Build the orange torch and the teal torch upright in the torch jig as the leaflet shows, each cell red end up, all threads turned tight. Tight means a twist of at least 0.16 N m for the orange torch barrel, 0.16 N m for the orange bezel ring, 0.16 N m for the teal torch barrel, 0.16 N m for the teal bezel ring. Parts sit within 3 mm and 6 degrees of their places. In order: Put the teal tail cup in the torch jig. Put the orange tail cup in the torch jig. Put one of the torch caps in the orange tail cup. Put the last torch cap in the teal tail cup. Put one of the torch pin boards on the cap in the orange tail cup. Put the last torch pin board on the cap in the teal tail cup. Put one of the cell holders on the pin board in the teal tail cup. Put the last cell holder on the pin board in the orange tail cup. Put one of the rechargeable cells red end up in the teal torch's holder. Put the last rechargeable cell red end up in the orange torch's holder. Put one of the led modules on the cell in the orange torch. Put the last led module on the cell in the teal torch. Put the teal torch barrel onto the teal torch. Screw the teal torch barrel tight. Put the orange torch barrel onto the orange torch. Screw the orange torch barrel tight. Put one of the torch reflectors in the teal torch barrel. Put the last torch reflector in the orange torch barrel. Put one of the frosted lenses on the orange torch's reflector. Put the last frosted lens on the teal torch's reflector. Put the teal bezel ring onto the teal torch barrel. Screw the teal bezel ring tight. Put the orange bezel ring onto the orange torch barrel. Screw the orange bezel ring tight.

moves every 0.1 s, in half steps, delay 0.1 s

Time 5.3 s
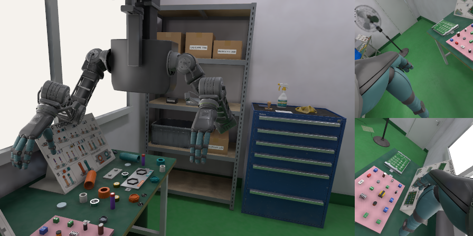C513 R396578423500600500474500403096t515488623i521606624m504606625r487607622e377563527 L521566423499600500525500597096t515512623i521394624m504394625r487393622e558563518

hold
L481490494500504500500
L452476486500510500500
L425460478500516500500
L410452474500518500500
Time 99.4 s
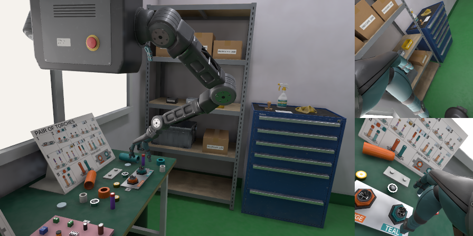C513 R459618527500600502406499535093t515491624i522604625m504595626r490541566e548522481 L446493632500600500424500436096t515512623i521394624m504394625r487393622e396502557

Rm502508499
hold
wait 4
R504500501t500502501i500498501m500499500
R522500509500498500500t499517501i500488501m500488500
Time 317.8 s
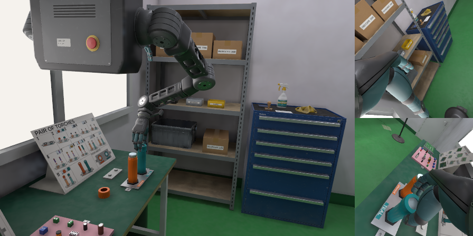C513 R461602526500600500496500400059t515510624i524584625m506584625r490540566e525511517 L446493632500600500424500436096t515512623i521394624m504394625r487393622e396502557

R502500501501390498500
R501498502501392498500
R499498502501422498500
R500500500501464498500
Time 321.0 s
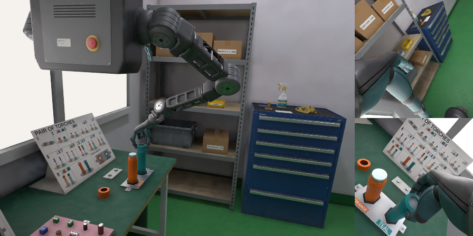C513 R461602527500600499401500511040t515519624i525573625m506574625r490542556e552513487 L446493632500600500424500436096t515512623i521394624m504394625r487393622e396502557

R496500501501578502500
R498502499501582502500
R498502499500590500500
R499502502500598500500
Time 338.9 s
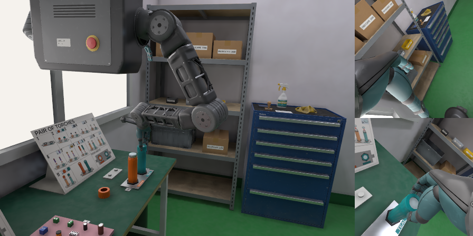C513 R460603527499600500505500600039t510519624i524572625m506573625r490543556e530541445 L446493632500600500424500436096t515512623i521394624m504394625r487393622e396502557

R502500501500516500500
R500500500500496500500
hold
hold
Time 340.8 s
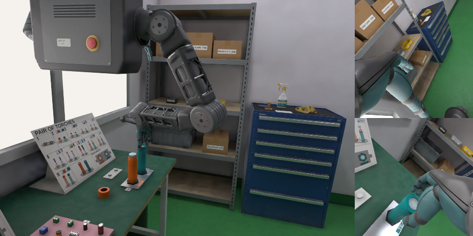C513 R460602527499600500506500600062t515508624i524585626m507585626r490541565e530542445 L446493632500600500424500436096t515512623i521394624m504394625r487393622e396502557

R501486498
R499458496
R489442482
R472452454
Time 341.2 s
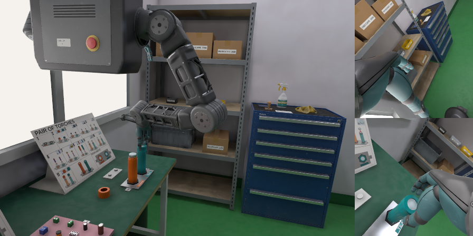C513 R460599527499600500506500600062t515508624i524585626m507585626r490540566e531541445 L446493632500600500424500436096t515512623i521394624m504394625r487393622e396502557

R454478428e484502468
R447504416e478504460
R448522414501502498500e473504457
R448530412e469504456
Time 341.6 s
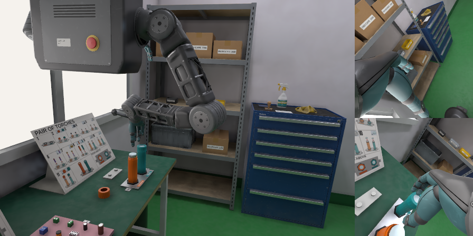C513 R451594512499600500506500600062t515508624i524585626m507585626r490540566e527542436 L446493632500600500424500436096t515512623i521394624m504394625r487393622e396502557

R446530412e469502456
R448528414e469502458
R448528414500502500500e467500461
R448530414
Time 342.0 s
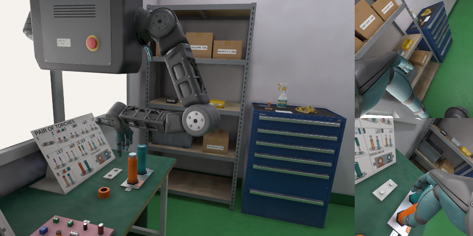C513 R441600494500600500507500600062t515508624i524585626m507585626r490540566e520542428 L446493632500600500424500436096t515512623i521394624m504394625r487393622e396502557

R449532419
R455540426
R467548442
R479558465
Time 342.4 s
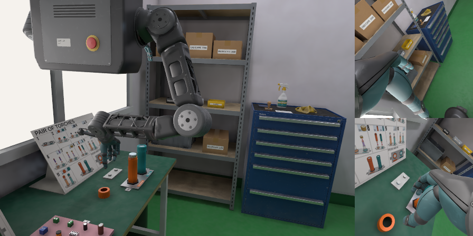C513 R431607478500600500508500600062t515508624i524585626m507585626r490540566e513542422 L446493632500600500424500436096t515512623i521394624m504394625r487393622e396502557

R490562485
R497560495500502500500e487510515
R500546500
R502524501
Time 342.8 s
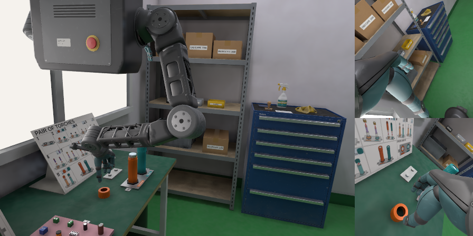C513 R429618475500600501509499600062t515508624i524585626m507585626r490540566e510543423 L446493632500600500424500436096t515512623i521394624m504394625r487393622e396502557

hold
R500500500
hold
R500510500t500501500i500499500m500499500
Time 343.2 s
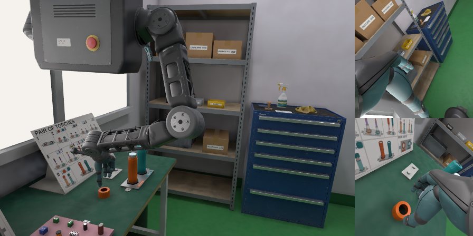C513 R429621475500600501509499600062t515508624i524585626m507585626r490540566e510544424 L446493632500600500424500436096t515512623i521394624m504394625r487393622e396502557

R500530500
R500544500
R499544502
R500540500
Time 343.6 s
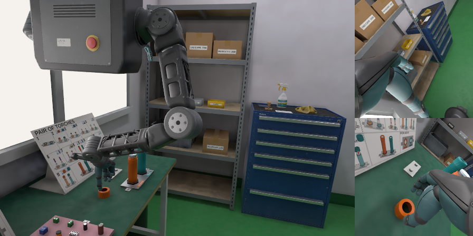C513 R429628475500600501509499600060t515509624i524584626m507585626r490540566e508545425 L446493632500600500424500436096t515512623i521394624m504394625r487393622e396502557

R500536500
R500528500
R500514500
R500504500
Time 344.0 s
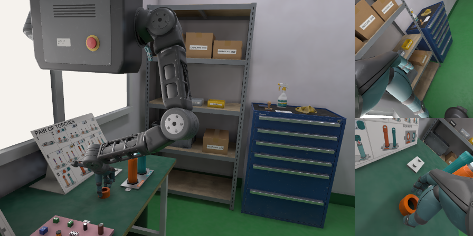C513 R429634475500600501509499600060t515509624i524584626m507585626r490540566e506546426 L446493632500600500424500436096t515512623i521394624m504394625r487393622e396502557

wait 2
Rt500505500i500495500m500495500
hold
Ri500495500m500495500
Rt500504500i500495500m500494500
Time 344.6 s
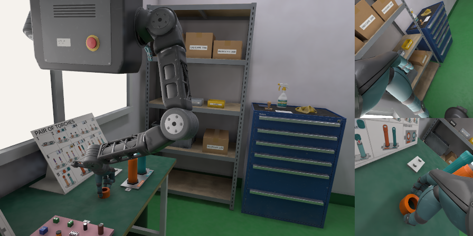C513 R429634475500600501509499600052t515513624i524580626m507580626r490540566e506546426 L446493632500600500424500436096t515512623i521394624m504394625r487393622e396502557

Rt500504500i500495500m500494500
Rt500504500i500494500m500494500
Rt500504500i500494500m500494500
Rt500499500i500494500m500500499
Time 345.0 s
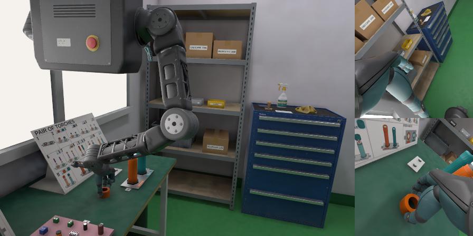C513 R429634475500600501509499600044t515515625i524574626m507574626r490540566e506546426 L446493632500600500424500436096t515512623i521394624m504394625r487393622e396502557

Rt501512498i499495499m500494498r500500499
Rt502526494i498490497m499489496r500500497
Rt504538488i498484495m499483494
Rt503536489r500500497
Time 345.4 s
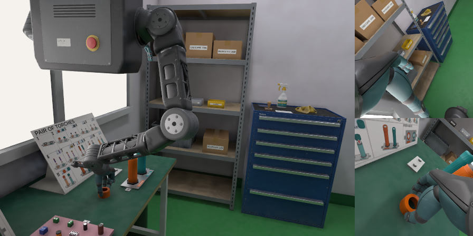C513 R429634475500600501509499600041t515517624i524573625m506573625r490540564e506546426 L446493632500600500424500436096t515512623i521394624m504394625r487393622e396502557

Rt503536489i498481495m500481493r500500497
hold
Rr500500497
hold
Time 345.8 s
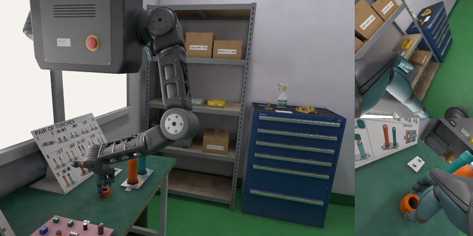C513 R429634475500600501509499600040t515518624i524572625m507573625r490540560e506546426 L446493632500600500424500436096t515512623i521394624m504394625r487393622e396502557

Rm499481494r500501497
hold
hold
R499498502r500501499
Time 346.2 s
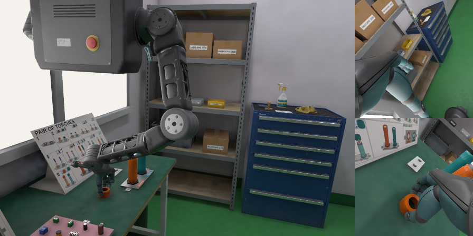C513 R429634475500600501509499600040t515518624i524572625m507573625r490541557e506546426 L446493632500600500424500436096t515512623i521394624m504394625r487393622e396502557

R500482500
R500450500
R500418500500498500500i498482495r500501499e529488486
R502398501500496500500e535486485
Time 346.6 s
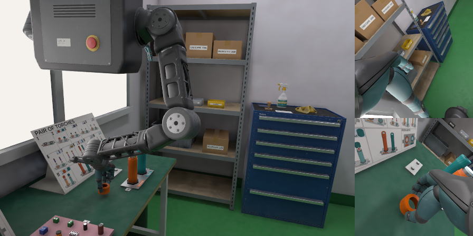C513 R429625475500600501509499600040t515518624i524572625m507573625r490542556e509544424 L446493632500600500424500436096t515512623i521394624m504394625r487393622e396502557

R507396506500478500500e553482497
R513406512500442500500e585478523
R521428521501412498500e611474557
R526454524501398498500e615470583
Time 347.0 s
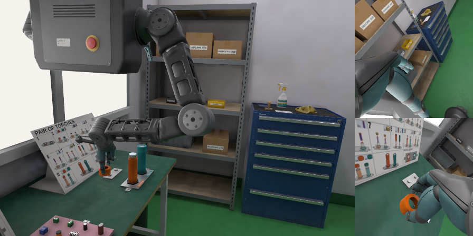C513 R431606477500600500473500596040t515518624i525572625m507573625r490543556e525540428 L446493632500600500424500435096t515512623i521394624m504394625r487393622e396502557

R524472526500394500500e605464603
R522482525499398502500e591460616
R522486525499402502500e573458627
R521488523498410499500e555456633
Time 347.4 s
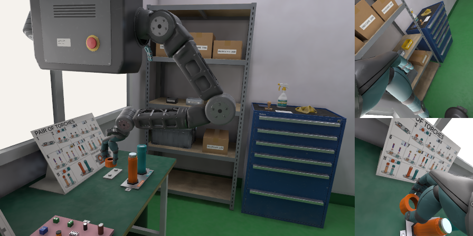C513 R436601482500600501416499554040t515518624i525572625m507573625r490543556e543533451 L446493632500600500424500436096t515512623i521394624m504394625r487393622e396502557

R521488521498414499500e539452638
R519490520498416501500e525446645
R519492522498418501500e509438650
R519490522498418499500
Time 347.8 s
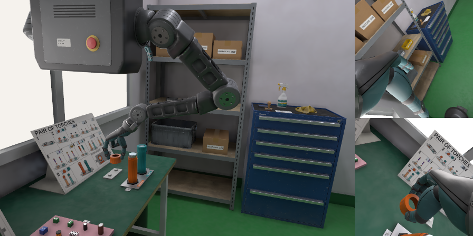C513 R440599485499600501400499497040t515518624i525572625m507573625r490543556e549522479 L446493632500600500424500435096t515512623i521394624m504394625r487393622e396502557

R521490523499414498500
R522490525499408498500e454422645
R523490528499402498500e442434623
R523488528498398499500
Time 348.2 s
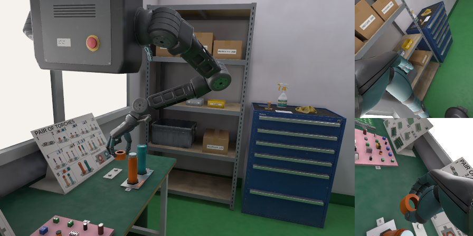C513 R444596490500600501422501438040t515518624i525572625m507573625r490543556e541507507 L446493632500600500424500436096t515512623i521394624m504394625r487393622e396502557

R524486526498394499500
R523486528499392498500t505536489i497482495
R521486527499392498500
R521486527499392498500
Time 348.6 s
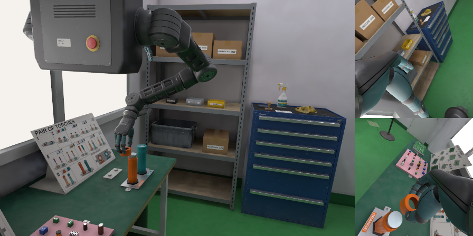C513 R449594494499600500477500403040t515518624i525572625m507573625r490543556e531503518 L446493632500600500424500436096t515512623i521394624m504394625r487393622e396502557

R523486528501392498500e436508527
R523488528501392498500e456540500
R521500523501408496500e470552487
R515516519501428496500e468534497
